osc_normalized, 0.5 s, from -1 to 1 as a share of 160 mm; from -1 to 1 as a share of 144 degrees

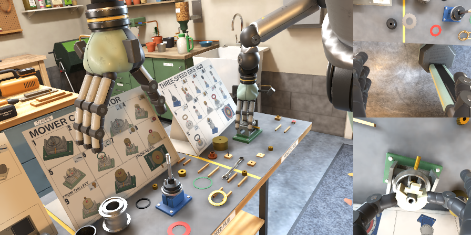R 546 -257 79, 4 0 -100, -35 94 -1, 37, tips 0 -29 129, 23 79 145, 0 26 130, -23 78 145. L 386 398 360, -1 0 -100, 0 -100 0, 126, tips 0 76 145, 23 -74 147, 0 -74 147, -23 -74 147. Base. Camera 23 641 535, 66 -65 -39, -73 -68 -11

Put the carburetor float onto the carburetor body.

[0.004, 0.000, -0.036, 0.002, -0.003, 0.004, 0.65, 0.000, 0.000, 0.000, 0.000, 0.000, 0.000, 0.000, 0.000, 0.000, 0.000, 0.000, 0.000, 0.000, 0.000, 0.000, 0.000, 0.000, 0.000, -1.00, 0.000, 0.000, 0.000, 0.000, 0.000, 0.000, 0.000, 0.000, 0.000, 0.000, 0.000, 0.000, 0.000, 0.000, 0.000]
